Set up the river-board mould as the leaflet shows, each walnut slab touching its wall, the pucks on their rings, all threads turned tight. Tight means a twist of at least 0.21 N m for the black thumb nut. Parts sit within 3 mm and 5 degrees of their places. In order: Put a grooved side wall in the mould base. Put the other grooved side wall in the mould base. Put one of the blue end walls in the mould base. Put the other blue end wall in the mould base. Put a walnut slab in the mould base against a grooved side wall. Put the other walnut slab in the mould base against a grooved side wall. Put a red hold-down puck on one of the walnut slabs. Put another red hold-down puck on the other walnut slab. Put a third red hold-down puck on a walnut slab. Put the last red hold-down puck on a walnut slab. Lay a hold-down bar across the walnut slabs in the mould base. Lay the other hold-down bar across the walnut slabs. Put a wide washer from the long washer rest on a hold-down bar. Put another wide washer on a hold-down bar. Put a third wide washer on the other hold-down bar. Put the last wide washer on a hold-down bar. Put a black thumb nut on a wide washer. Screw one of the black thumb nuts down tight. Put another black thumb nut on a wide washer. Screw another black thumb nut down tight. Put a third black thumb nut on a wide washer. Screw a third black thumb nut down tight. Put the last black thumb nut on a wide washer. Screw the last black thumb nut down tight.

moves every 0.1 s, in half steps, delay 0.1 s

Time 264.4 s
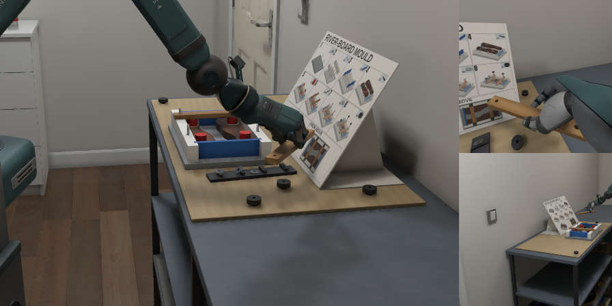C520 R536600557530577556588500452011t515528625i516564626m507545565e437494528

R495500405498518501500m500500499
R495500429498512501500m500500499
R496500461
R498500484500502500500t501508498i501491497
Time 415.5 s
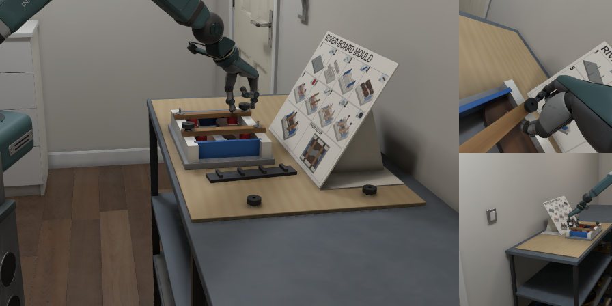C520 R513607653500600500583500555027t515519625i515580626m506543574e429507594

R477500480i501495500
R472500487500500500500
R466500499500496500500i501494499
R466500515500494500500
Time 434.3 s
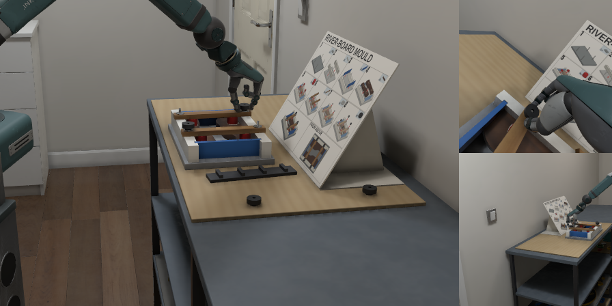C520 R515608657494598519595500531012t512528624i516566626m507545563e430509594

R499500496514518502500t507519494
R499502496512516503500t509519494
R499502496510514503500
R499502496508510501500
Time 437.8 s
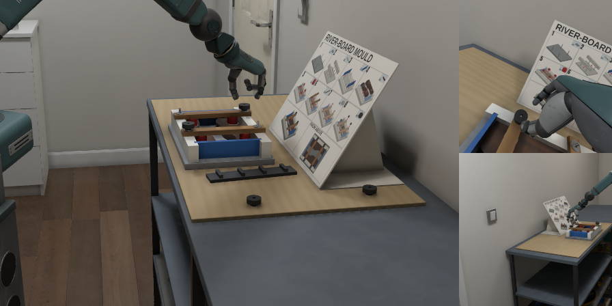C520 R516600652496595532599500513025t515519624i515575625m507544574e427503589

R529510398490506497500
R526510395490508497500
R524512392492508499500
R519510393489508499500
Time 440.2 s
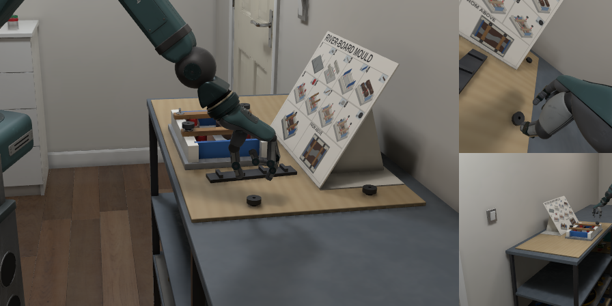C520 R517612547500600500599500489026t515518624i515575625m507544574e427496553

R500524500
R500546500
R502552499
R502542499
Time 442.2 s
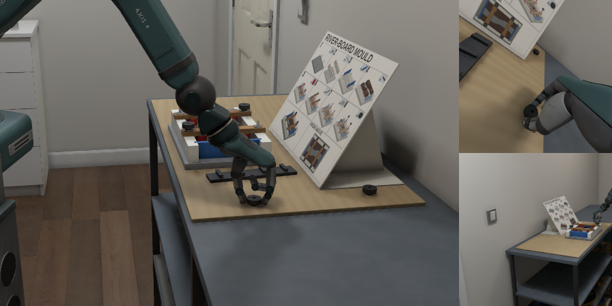C520 R517625547500600500599500489014t516526624i515567626m507544574e434503552

Rt500507498i501493498
R500500500500502500500t500508498i501493498m500500497
Rt500507499m500500497
Rm500500497
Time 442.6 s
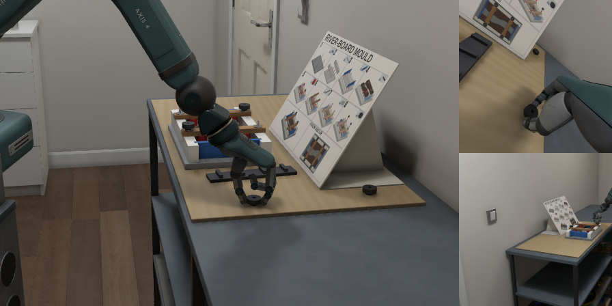C520 R517625547500600500599500489013t515527624i515566625m507544571e434503552

R500498500500500500500m500500497
hold
Rm500500497
hold
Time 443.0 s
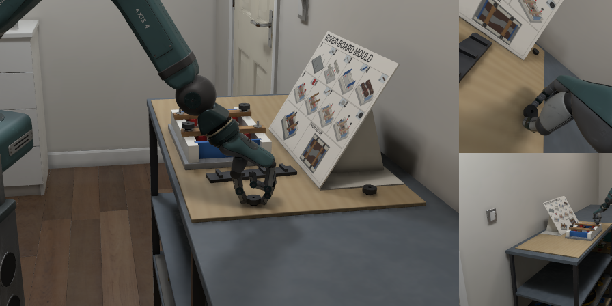C520 R517625547500600500599500489013t515527624i515566625m507544567e434503552

R500490500
R500474503m500500497
R499462518500496500500
R499460547500490500500
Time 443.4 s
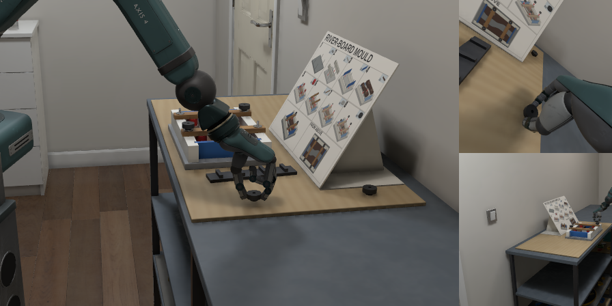C520 R517621547500600500599500489013t515527624i515566625m507544564e433501553

R496462575500484500500m500501499
R493462595500480500500
R489462606500480500500
R486462611501478502500
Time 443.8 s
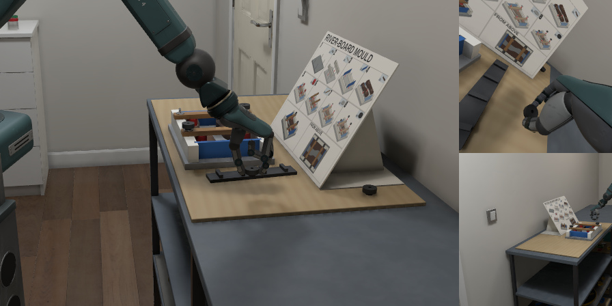C520 R517613563500600500600500501013t515527624i515566625m507545562e428497558

R480462610501478502500
R476462608500478500500
R472462609500478500500
R467464610500478500500
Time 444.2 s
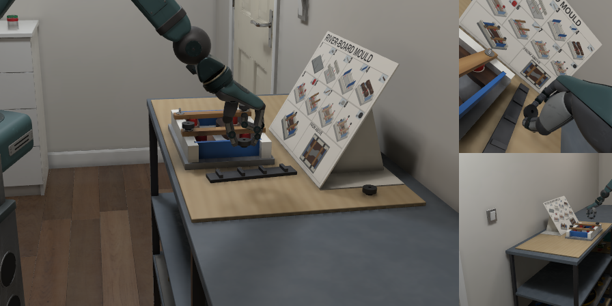C520 R512605585500600500599500516013t515527624i515566625m507545562e422493565

R462468609501478502500
R458474608500478500500
R452484607500476500500
R446490606500476500500
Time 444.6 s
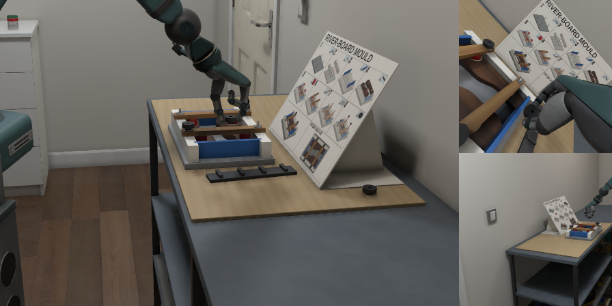C520 R505599606500600500595500532013t515527624i515566625m507545562e415490571

R442496604501478502500
R438498603501478502500
R433498599500476500500
R429500597502476499500
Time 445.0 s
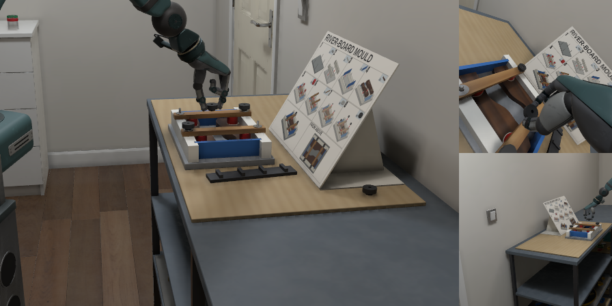C520 R493598626500600500588500548013t515527624i515566625m507545562e411489577

R425500592502476499500
R424500588500476500500
R433506571501480502500
R453518547501488502500
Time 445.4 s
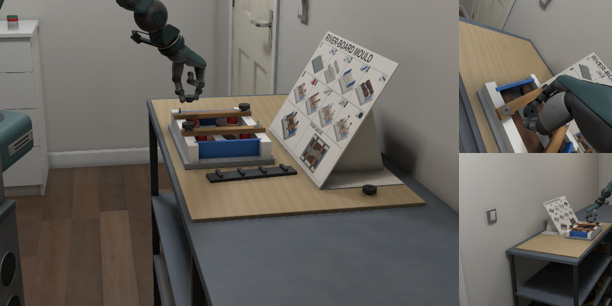C520 R478598644500600500578500562013t515527624i515566625m507545562e406488582

R474520526501494502500
R489512512
hold
hold
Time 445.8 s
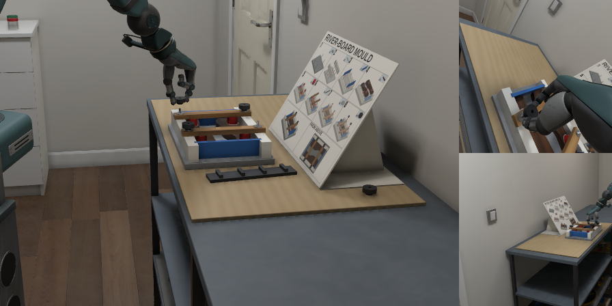C520 R474601649500600500576500565013t515527624i515566625m507545562e406489585

hold
R500504503
R498508501500498500500
R500510500
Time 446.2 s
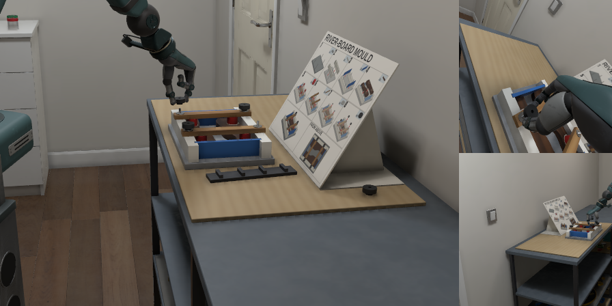C520 R473602649500600500576500565013t515527624i515566625m507545562e406489585

R500512500
R500514500
R500514500500500500500
R500514500
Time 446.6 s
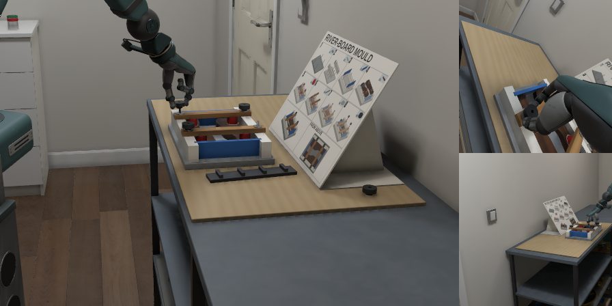C520 R473604649500600500575500566013t515527624i515566625m507545562e407490586

R500516500
hold
R500504500
hold
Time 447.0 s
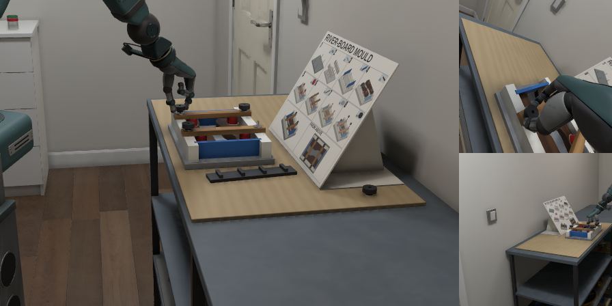C520 R474607649500600500575500566013t515527624i515566625m507545562e408490587

hold
Rt501506499i500495499
Rt500502500i500498500
R500500500t500499500i500501500
Rt500497500i500503500
Rt500495500i500505500
Rt500493500i500507500m500499505
Rt500495500i500505500m500499506
Rt501497500m499501507
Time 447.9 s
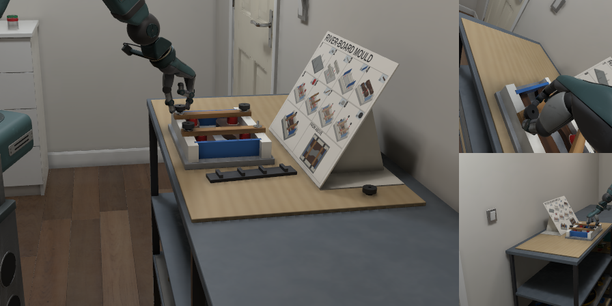C520 R473607649500600500575500566021t514522624i515571625m507544563e408490587

Rm499500506
Rm500500505
Rm500500502
Rm500500502
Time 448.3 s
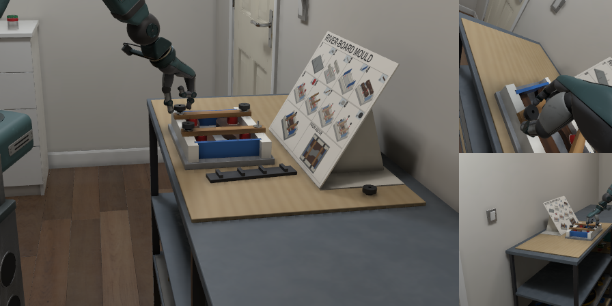C520 R474607649500600500575500566025t515519624i515574625m506544572e408490587

R499498498
R493498495
R487498487m500500501
R493500478500504500500
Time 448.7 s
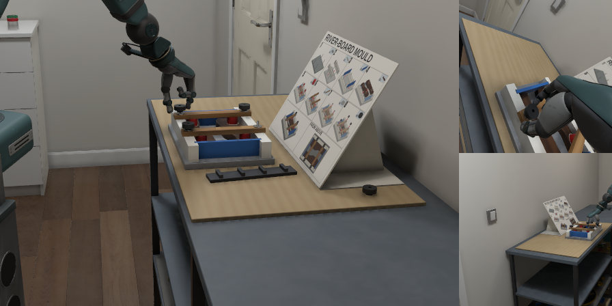C520 R473606648500600500575500566025t515519624i515574625m506544573e408490587

R500500472500506500500
R498502468i500498500
R488500469500504500500i500497500
R479500473500502500500i501495500
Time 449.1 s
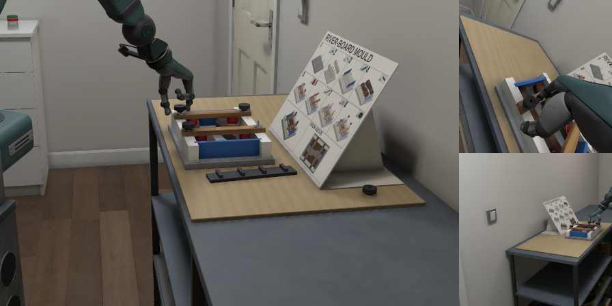C520 R472606644500600500577500564027t515519624i515578625m506544574e406489584

R472502481
R465502495498496501500i502492500
R462500510498492501500i502492500
R468502528498490501500i503493500
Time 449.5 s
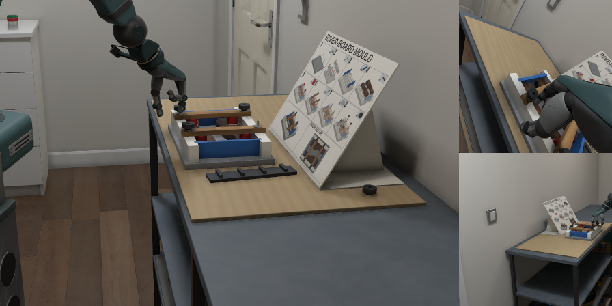C520 R467606639500600501577500564025t515519624i514574625m506544574e403487582

R483502539500490500500
R501502537i501501500
R513502533500496500500i500504500
R523502525i499507501
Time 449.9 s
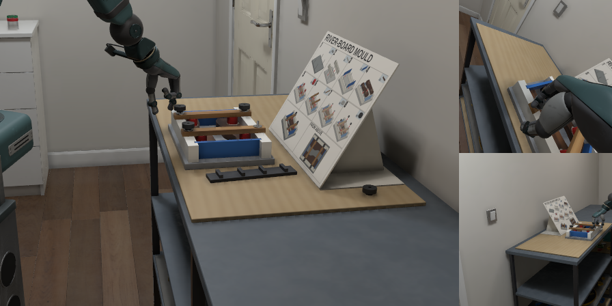C520 R464606645500600500574500567021t515519624i517566625m506544574e403487584

R528500516500502500500i498509501
R532500502500504500500i498510501
R533500490500506500500i498510500
R529502475500508500500i497506500
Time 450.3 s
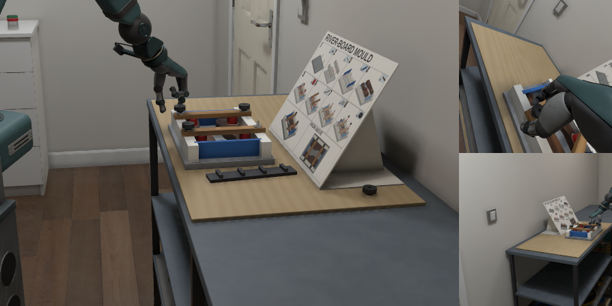C520 R469606649500600500574500567025t515519624i516575626m506544574e406489586

R516502469500508500500
R501500469500506500500i499499500
R489500470i501496500
R480500475i501495500
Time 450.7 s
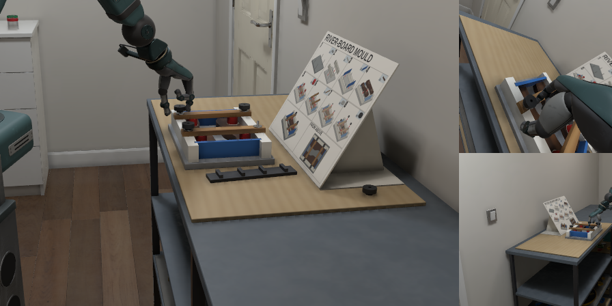C520 R472607643500600500577500563028t515519624i514579625m506544574e407489584

R472500481i501494500
R468500495498496501500i502493500
R465500510500492500500i502492500
R471502528500490500500i503493499
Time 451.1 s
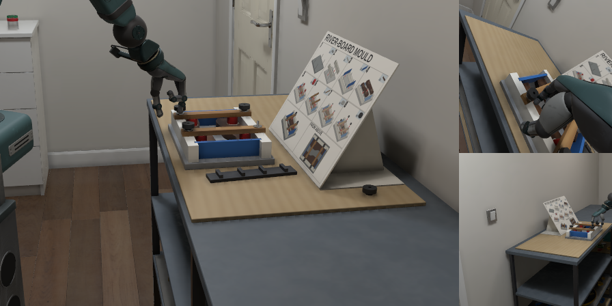C520 R467606639500600500577500564025t515519624i514575625m506544574e404487582

R483502539500490500500
R500502538i501502500
R512502534i500505501
R521502527i499507502
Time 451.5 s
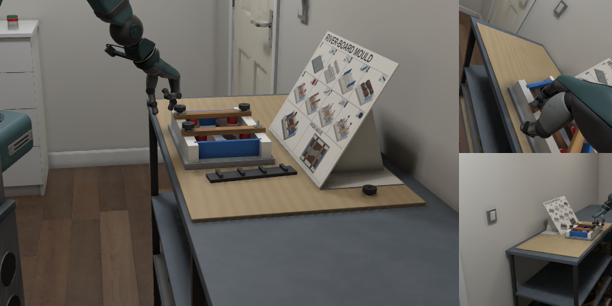C520 R464607646500600500574500568021t515519624i517566624m506544574e403487584

R531502519i499509502
R534500504500504500500i498510501
R533500490500506500500i498510501
R529502475500508500500i498506500
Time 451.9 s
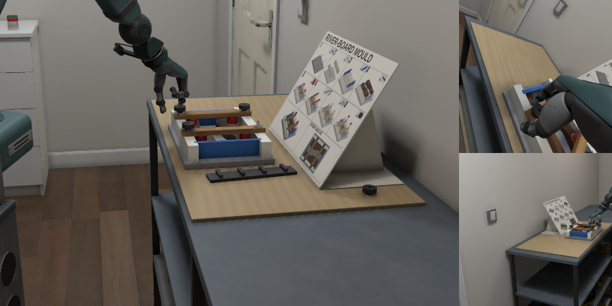C520 R470607649500600500574500567026t515519624i516575626m506544574e406489586

R516502469500508500500i498502500
R502500470500506500500i499498500
R490498472i500496500
R480500475i501495499
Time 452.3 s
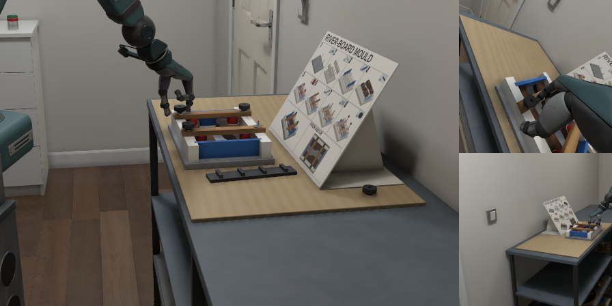C520 R472607643500600500577500563028t515519624i514579626m506544574e407489584

R472500481i501494499
R466500496498496501500i501492499
R465500510498492501500
R471502528500490500500i502494500
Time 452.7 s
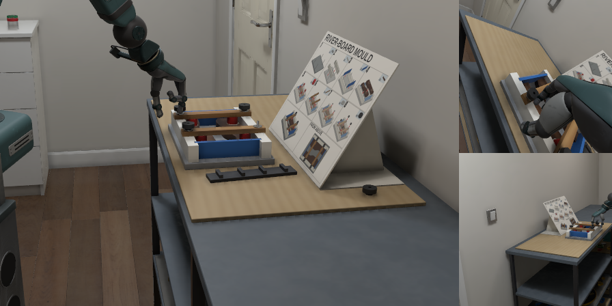C520 R467607639500600500577500564025t515519624i514574625m506544574e404487582

R483502539500492500500i502498500
R500502538500494500500i502502501
R513502536i501505501
R524502527i500507501
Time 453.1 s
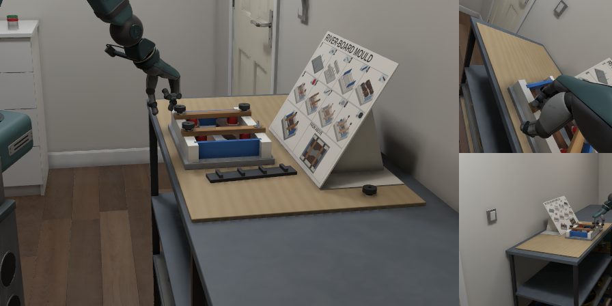C520 R464607646500600500574500568021t515519624i517566624m506544574e403487584

R529502518500502500500i499509501
R532502502500504500500i498510501
R533500490500506500500i498510501
R527500476500508500500i498506501
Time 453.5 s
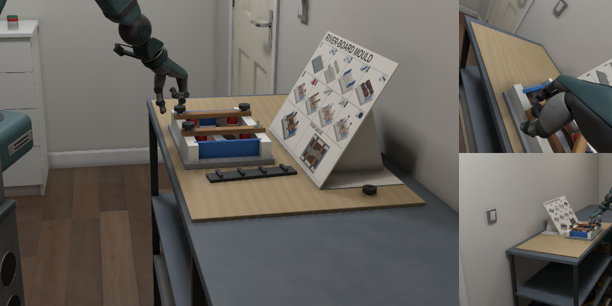C520 R469607649500600500574500567024t515519624i517573625m506544574e406489586

R518500471500508500500i498502500
R502500470i499498500
R490500472500504500500i500496499
R480500475500502500500i500495499
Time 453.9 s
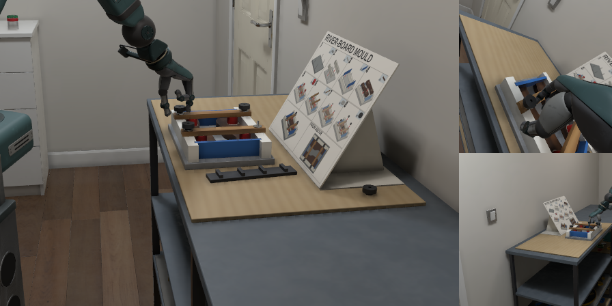C520 R472607643500600500577500563028t515519624i515579626m506544574e407489584

R472500481i500494499
R466500496498496501500i501492500
R465500510498492501500i502492500
R471502528500490500500i502493500
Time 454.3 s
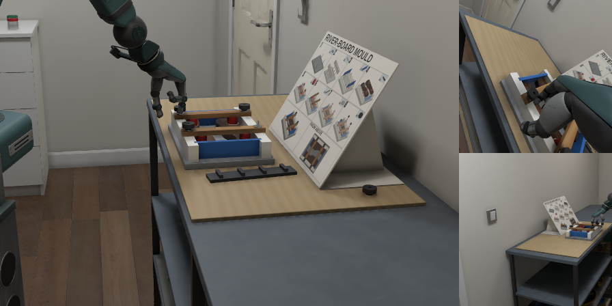C520 R467607639500600500577500564025t515519624i514574625m506544574e404487582

R483502539500490500500
R500502538i501502500
R513502536500496500500i501505501
R524502527i500508501
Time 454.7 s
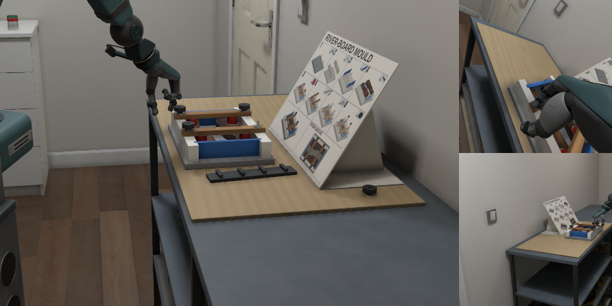C520 R464607646500600500574500567021t515519624i516566624m506544574e403487584

R531502519500502500500i499510502
R534500504500504500500i498510501
R532500492500506500500i498510501
R523502487i498506500
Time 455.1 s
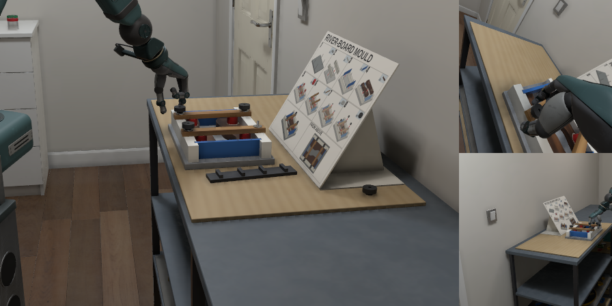C520 R470607649500600500574500567026t515519624i516575626m506544574e406489586

Ri498502500
R502498499i499498500
Ri500496500
hold
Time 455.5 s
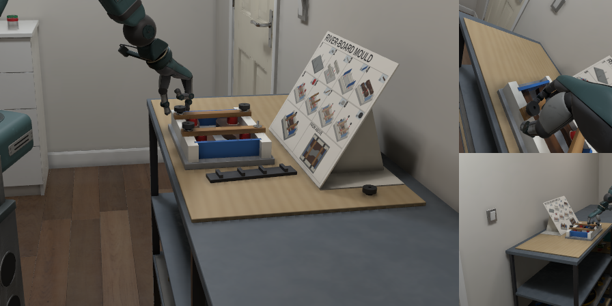C520 R472607647500600500576500566027t515519624i514578626m506544574e407490586

hold
R504500489500502500500i501497499
R507500477500506500500
R501500469
R488500469500504500500i500496500
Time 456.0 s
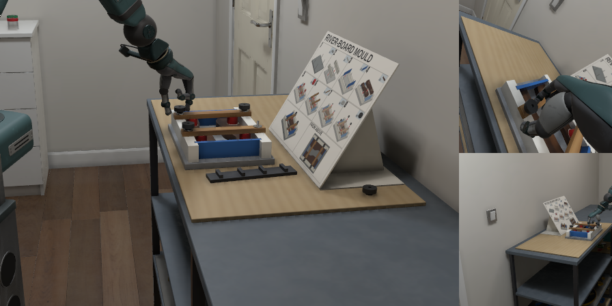C520 R473607645500600500577500564026t515519624i515577625m506544574e407489585

R479500473i500495500
R472500481500498500500i500493500
R465502495498496501500
R463502511498492501500i502492499
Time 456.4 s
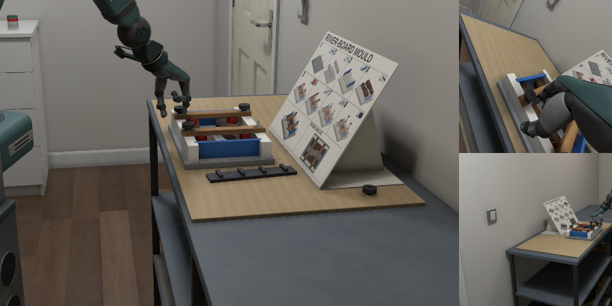C520 R470607640500600501578499563027t515519624i514578626m506544574e405488583

R470502526500490500500
R481502538500490500500
R500502538i501503501
R513502536i500505501
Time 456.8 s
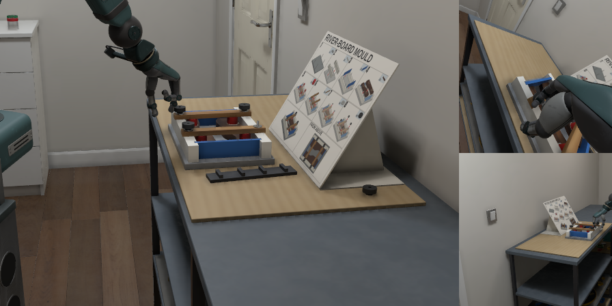C520 R464607643500600500574500567022t515519624i516567624m506544574e403487583

R524502527i499508502
R531502516500502500500i499510502
R532500502500504500500i498511501
R533500490500506500500i498511501
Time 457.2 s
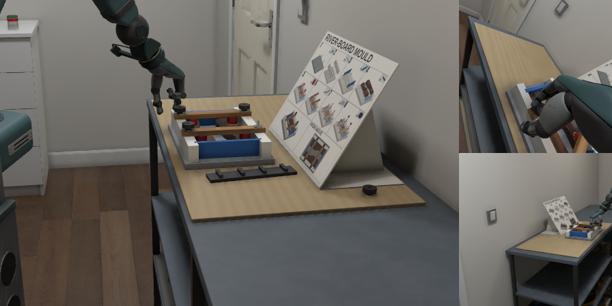C520 R467607648500600500574500568022t515519624i517567625m506544574e405489586

R527502476500508500500i498506500
R515500470i498502500
R501498469500504500500i499498500
R489500470500504500500i500496500
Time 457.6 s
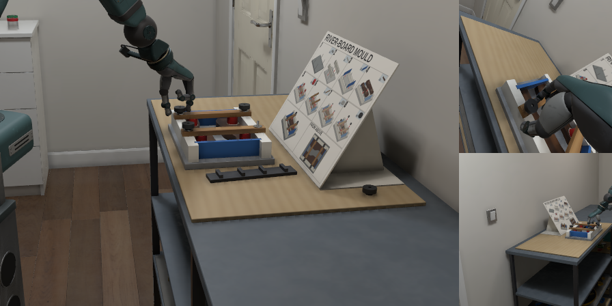C520 R472607645500600500577500564027t515519624i515579626m506544574e407490585

R481500477i501495500
R474500483500498500500i501494499
R467502493500496500500i502493499
R465500510500492500500i502492499
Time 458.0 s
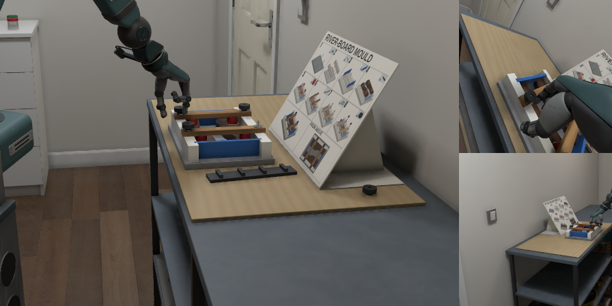C520 R470607640500600500578500563028t515519624i514579626m506544574e405488583

R470500526500490500500
R481502541498490501500i502498500
R493504546498492501500i502503501
R504500547500492500500i501505501
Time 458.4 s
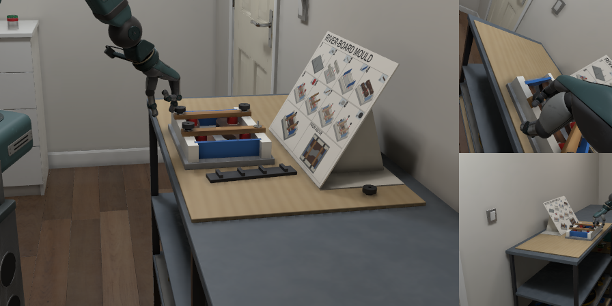C520 R464607643500600500575500567022t515519624i516568624m506544574e403487583

R520500538500496500500i500506501
R534500524500502500500t500501500i499502500
R544500504500506500500
R543500489500508500500i499500500
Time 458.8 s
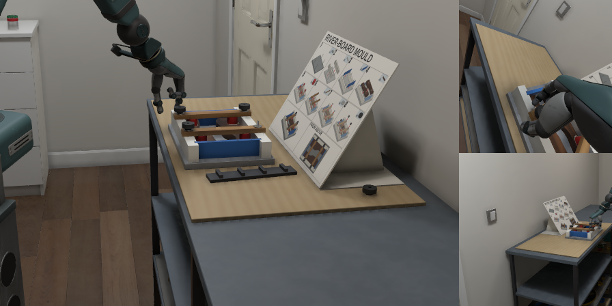C520 R468607651500600500573500568024t515519624i516573625m506544574e406490587

R526500487t500501500
R509500495
hold
hold
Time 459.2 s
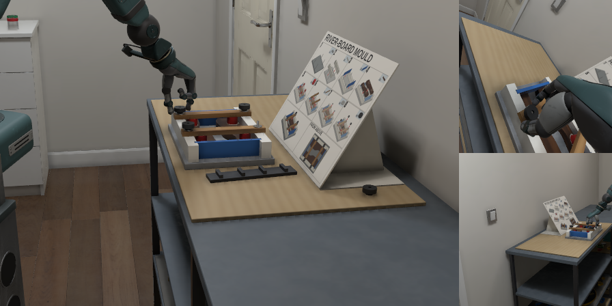C520 R473607649500600500575500566023t515520624i516573625m506544574e408491587

Rt500505500i500496500
hold
Rt500505500i500496500
Rt500504500i500496500
Rt500499500i500496500
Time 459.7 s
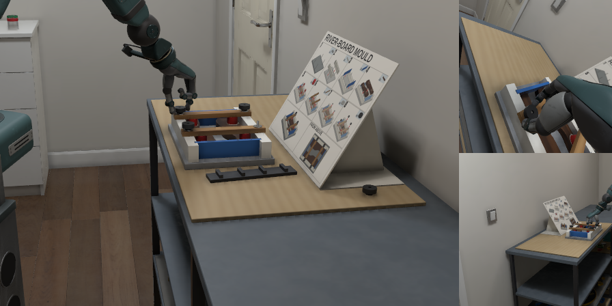C520 R474607649500600500575500566017t516524624i516570625m506544574e408491587

Ri499496500
Rt500501500i499500500
Rt500506499i500496499m500500499
Rt500510498i501493498m500500497
hold
Ri501493498m500500497
Rm500500497
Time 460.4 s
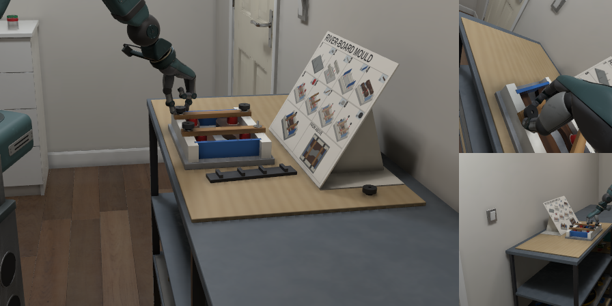C520 R474607649500600500575500566014t516526624i515566625m506544571e408491587

Rm500500497
Rm500500497
hold
Rm500500497
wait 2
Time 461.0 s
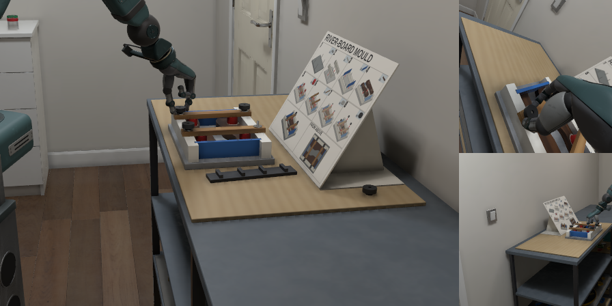C520 R474607649500600500575500566014t516526624i515566625m506544566e408491587

Rm500500497
hold
hold
Rt500504499i500497499m500500502
Rt500496500i500504500m500500504
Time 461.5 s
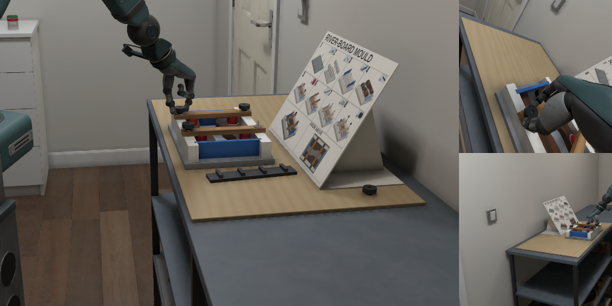C520 R474607649500600500575500566014t516526624i515566625m507544563e408491587

Rt498495500i502505500m500500505
Rt493497500i508503500
Rt486502500i514498500m500500503
Rt483507500i515493500
